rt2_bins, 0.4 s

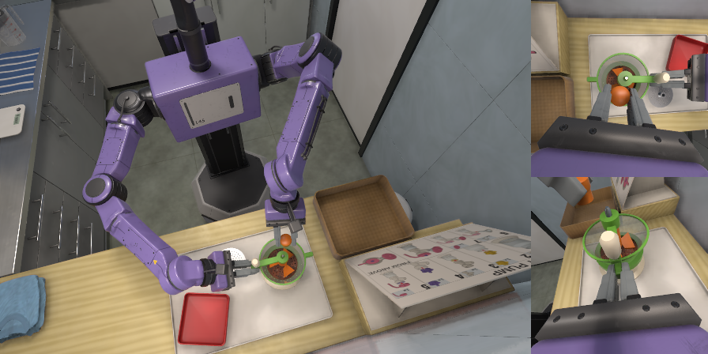R 655 -53 106, 13 84 -53, 99 -15 0, 11. L 636 53 195, 43 -13 -89, -31 -95 -1, 30. Base. Camera 823 -46 950, -45 13 -88, 35 94 -4

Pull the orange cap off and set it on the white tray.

0 128 128 128 128 128 128 255 99 148 75 128 128 128 200 128 128 128
